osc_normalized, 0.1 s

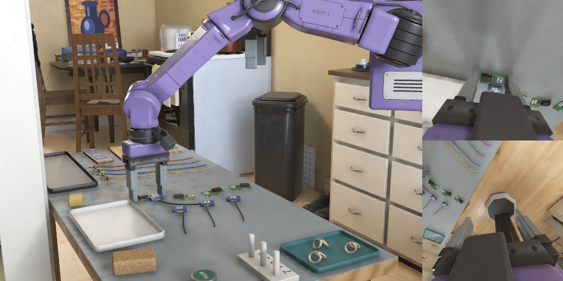R 420 59 281, 0 0 -100, 0 -100 0, 94. L 598 381 13, 0 0 -100, -66 -75 0, 59. Camera 93 1442 411, 30 -92 -23, -95 -31 -2

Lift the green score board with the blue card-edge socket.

[0.000, 0.000, 0.000, 0.000, 0.000, 0.000, -1.00, 0.001, 0.001, 0.005, 0.000, 0.000, 0.000, 0.60]
